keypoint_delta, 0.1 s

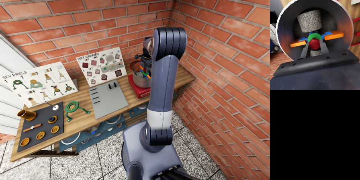R 93 524 587, 0 100 -1, -50 1 86, 33. Base. Camera 757, 0 81 58, 100 0 0

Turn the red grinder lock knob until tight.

R499499501475501527526500475 B500500500
